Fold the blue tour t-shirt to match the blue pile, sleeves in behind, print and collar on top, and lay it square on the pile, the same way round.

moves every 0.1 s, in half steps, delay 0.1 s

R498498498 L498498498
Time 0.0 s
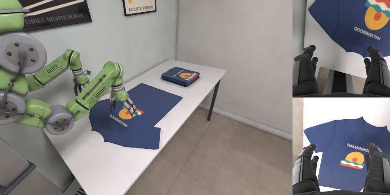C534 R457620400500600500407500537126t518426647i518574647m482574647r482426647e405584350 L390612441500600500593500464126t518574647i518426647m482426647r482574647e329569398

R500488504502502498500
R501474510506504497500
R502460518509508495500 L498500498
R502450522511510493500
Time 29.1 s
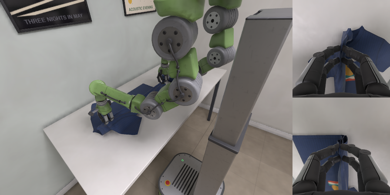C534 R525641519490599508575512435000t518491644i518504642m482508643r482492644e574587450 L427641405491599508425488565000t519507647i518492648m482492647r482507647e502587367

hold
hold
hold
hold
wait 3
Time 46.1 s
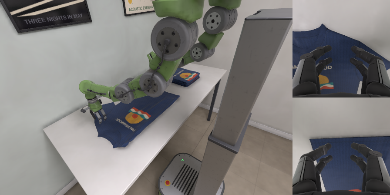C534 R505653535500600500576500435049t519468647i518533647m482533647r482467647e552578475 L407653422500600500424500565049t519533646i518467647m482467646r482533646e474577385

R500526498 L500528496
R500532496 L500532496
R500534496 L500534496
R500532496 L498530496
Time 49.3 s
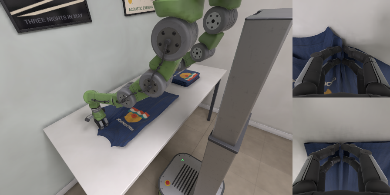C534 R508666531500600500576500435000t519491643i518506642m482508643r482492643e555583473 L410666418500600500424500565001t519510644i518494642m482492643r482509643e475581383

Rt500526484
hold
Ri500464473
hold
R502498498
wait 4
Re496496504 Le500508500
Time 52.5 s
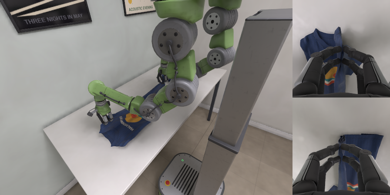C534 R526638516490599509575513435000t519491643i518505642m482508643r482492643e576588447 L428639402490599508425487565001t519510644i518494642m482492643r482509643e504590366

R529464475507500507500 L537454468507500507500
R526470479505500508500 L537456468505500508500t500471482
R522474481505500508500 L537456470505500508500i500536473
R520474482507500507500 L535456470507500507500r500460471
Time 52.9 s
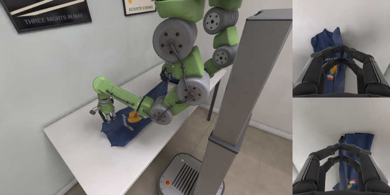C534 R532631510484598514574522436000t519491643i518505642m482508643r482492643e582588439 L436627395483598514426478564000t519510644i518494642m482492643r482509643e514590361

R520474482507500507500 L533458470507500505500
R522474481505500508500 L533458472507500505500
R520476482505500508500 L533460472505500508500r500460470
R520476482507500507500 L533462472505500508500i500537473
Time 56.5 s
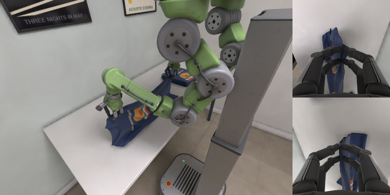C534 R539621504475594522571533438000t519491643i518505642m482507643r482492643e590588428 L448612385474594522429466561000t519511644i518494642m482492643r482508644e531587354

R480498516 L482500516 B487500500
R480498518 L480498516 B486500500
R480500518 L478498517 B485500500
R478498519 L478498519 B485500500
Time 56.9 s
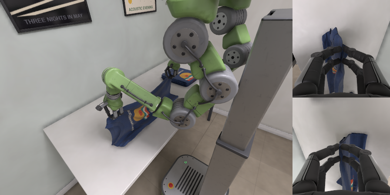C534 R538621505475594522571533438000t519491643i518505642m482507643r482492643e592588429 L448612385474594522429466561000t519511644i518494642m482492643r482508644e530588351

R478498519 L478498519 B484500500
R476500519 L476498519 B484500501
R476500521 L476498519 B484500501
R478498519 L478498519 B484500500
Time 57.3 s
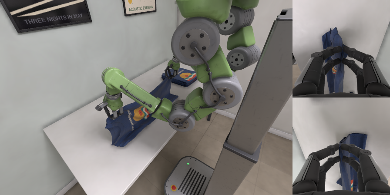C534 R538622505475594522572533438000t519491643i518505642m482507643r482492643e593588430 L447612385474594522429466561000t519511644i518494642m482492643r482508644e529588349

R478498519 L478500519 B484500500
R480498518 L480498518 B485500500
R482496516 L482498516 B486500500
R481498514 L481498514 B487500500
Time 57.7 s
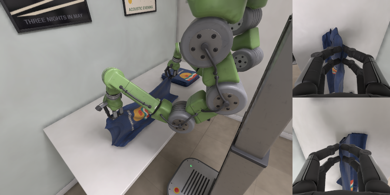C534 R538622505475594522572533438000t519491643i518505642m482507643r482492643e595587431 L448612385474594522429466561000t519511644i518494642m482492643r482508644e528587347

R483500514 L483498514 B489500500
R485498512 L485498512 B490500500
R489498509 L489500509 B492500500
R493498507 L493498507 B493500500
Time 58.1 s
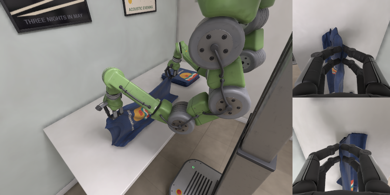C534 R538621504475594522571533438000t519491643i518505642m482507643r482492643e596587431 L447612385474594522429466561000t519511644i518494642m482492643r482508644e528587346

R494500505 L494498505 B495500500
hold
R500498500
hold
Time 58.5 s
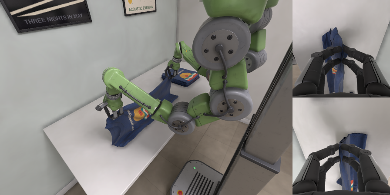C534 R538621504475594522571533439000t519491643i518505642m482507643r482492643e596587431 L448612385474594522429466561000t519511644i518494642m482492643r482508644e528587345

hold
hold
hold
hold
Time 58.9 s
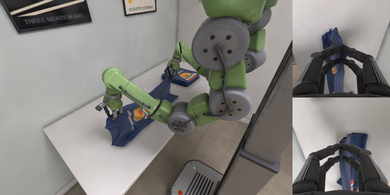C534 R538622505475594522571533438000t519491643i518505642m482507643r482492643e596587431 L447612385474594522429466561000t519511644i518494642m482492643r482508644e528587345

hold
hold
hold
R504496498 L506494495500500498500
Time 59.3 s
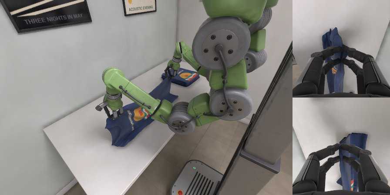C534 R538621505475594522571533438000t519491643i518505642m482507643r482492643e596587431 L448612385474594522429466561000t519511644i518494642m482492643r482508644e528587345

R507492493498500498500 L511488493498500498500
R511488491498500496500 L515484488498500496500
R513486490498500496500 L517480486498500496500
R513486489495500494500 L518478484495500494500
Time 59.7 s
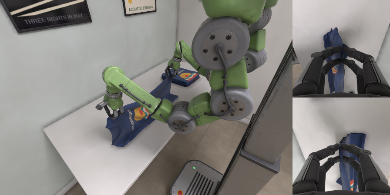C534 R539620503477595521572531438000t519491643i518505642m482507643r482492643e596586431 L450610384476595521428468562000t519511644i518494642m482492643r482508644e529585345

R513486489495500494500 L518478484495500494500
R513486490496500496500 L518480484495500494500
R513486490496500496500 L517480486495500494500
R511488491496500496500 L515484488
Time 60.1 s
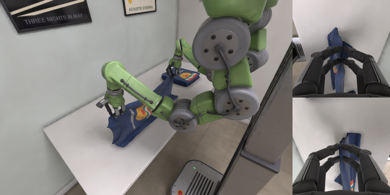C534 R542617501479596518573527437000t519491643i518505642m482507643r482492643e596584431 L453606380479596517427473563000t519511644i518494642m482492643r482508644e529582345

R509490493498500496500 L513486490498502496500
L509492493
hold
hold
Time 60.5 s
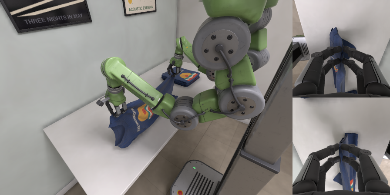C534 R543616500481597516573524437000t519491643i518505642m482507643r482492643e596583431 L455603379482597516427476564000t519511644i518494642m482492643r482508644e530580344

hold
R502498498
hold
hold
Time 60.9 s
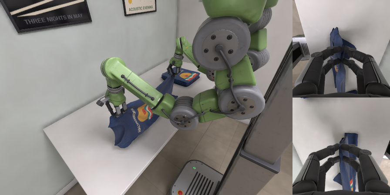C534 R543616500482597516573524437000t519491643i518505642m482507643r482492643e596583431 L455603379482597516427476564000t519511644i518494642m482492643r482508644e530580344

hold
hold
hold
hold
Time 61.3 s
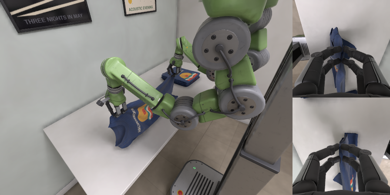C534 R543616500481597516573524437000t519491643i518505642m482507643r482492643e596583431 L455603379482597516427476564000t519511644i518494642m482492643r482508644e530580344

hold
hold
hold
hold
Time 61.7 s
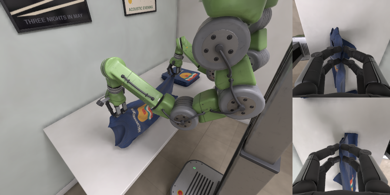C534 R543616500482597516573524437000t519491643i518505642m482507643r482492643e596583431 L455603379482597516427476564000t519511644i518494642m482492643r482508644e530580344

hold
hold
hold
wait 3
R500504500 L500506500
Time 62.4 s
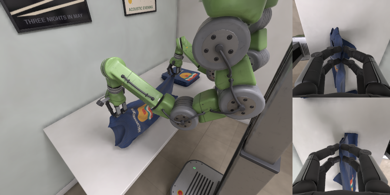C534 R543616500482597516573524437000t519491643i518505642m482507643r482492643e596583431 L455603379482597516427476564000t519511644i518494642m482492643r482508644e530580344

R500508502500500498500 L498514500
R496512504498500498500 L496520502498500498500
R495514507498500498500 L493522507
R491516511498500498500 L483526514498500498500
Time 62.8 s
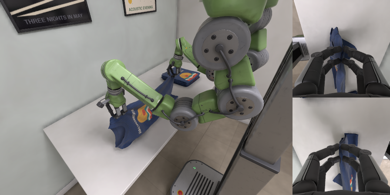C534 R543618501483597515574523436000t519491643i518505642m482507643r482492643e595583432 L454608380483597515427477564000t519511644i518494642m482492643r482508644e529582345

R485518514498500498500 L476530521498500498500
R482518516498500498500 L471532525498500496500
R482520516498500496500 L469534526
R482520518 L467534526500500498500
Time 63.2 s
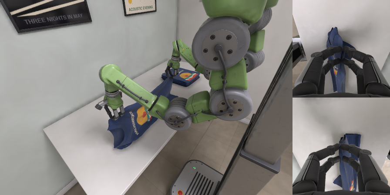C534 R539622504484598513574520436000t519491643i518505642m482508643r482492643e592583437 L449614384485598513426480564000t519511644i518494642m482492643r482508644e522583348

R482520518500500498500 L467534528498500498500
R482520518498500498500 L467534528498500498500
R482520518498500498500 L469536528498500498500
R482520518498500498500 L469534528
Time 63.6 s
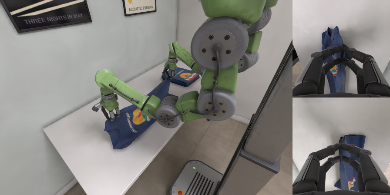C534 R535627508487598511575517436000t519491643i518505642m482508643r482492643e588582441 L441622391487599511426483565000t519511644i518494642m482492643r482508644e515584353

R482520516498500496500 L469532528498500498500
R482518516 L471532525
R483518514500500498500 L472530521500500498500
R487516511500500498500 L476526519
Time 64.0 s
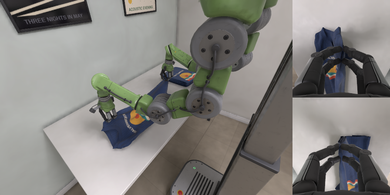C534 R530632512489599510575515436000t519491643i518506642m482508643r482492643e584581446 L434630397489599509425486565000t519510644i518494642m482492643r482508644e508583357

R489512511 L478522519498500500500
R489510511498500500500 L482520516498500500500
R491510507498500498500 L485516514
R496506504 L493508507500500500500
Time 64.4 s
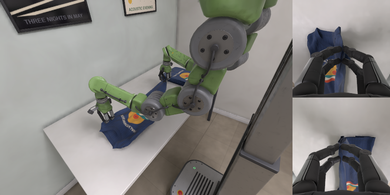C534 R528635515490599508575513435000t519491643i518506642m482508643r482492643e581580449 L429635401491599508425488565000t519510644i518494642m482492643r482508644e503581360

hold
L502498498
hold
hold
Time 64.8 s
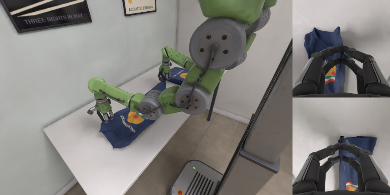C534 R527636515491599508575512435000t519491643i518506642m482508643r482492643e581580449 L429636402491599508425488565000t519510644i518494642m482492643r482508644e503581361

hold
hold
hold
hold
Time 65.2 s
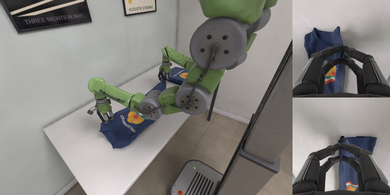C534 R527636515491599508575512435000t519491643i518506642m482508643r482492643e580580449 L429636402491599508425488565000t519510644i518494642m482492643r482508644e503581361

hold
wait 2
R504498496 L504498498 B501500500
R506498495 L506498495 B503500500
R509498493 L509498493 B505500500
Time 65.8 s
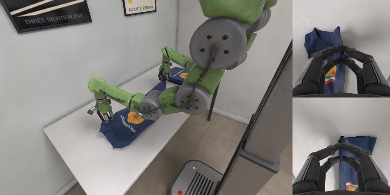C534 R527636515491599508575512435000t519491643i518506642m482508643r482492643e580580449 L429636401491599508425488565000t519510644i518494642m482492643r482508644e503581361

R511498493 L509498491 B506500500
R511498491 L511500489 B507500500
R515500488 L517500486 B509500500
R519498486 L519498486 B510500500
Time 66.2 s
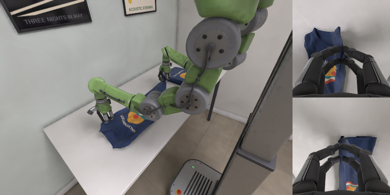C534 R527636515491599508575512435000t519491643i518506642m482508643r482492643e580582449 L429636401491599508425488565000t519510644i518494642m482492643r482508644e503583361

R520498484 L518498484 B511500500
R520498482 L520498482 B512500500
R522500481 L522498481 B514500500
R524500481 L524500481 B515500500
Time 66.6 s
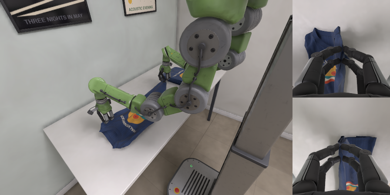C534 R528636515491599508575512435000t519491643i518506642m482508643r482492643e580583449 L429636401490599508425487565000t519510644i518494642m482492643r482508644e503585362

R524500479 L524500479 B515500500
R526500479 L526498477 B516500500
R528498479 L528498477 B516500500
R528498477 L528498477 B516500500
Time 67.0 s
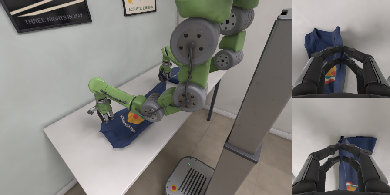C534 R528636515491599508575512435000t519491643i518506642m482508643r482492643e579585448 L429636401490599508425487565000t519510644i518494642m482492643r482508644e504587363

R526498477 L528500477 B516500500
R528498477 L526500477 B517500500
R528498479 L526498479 B517500500
R524500479 L526498479 B516500500
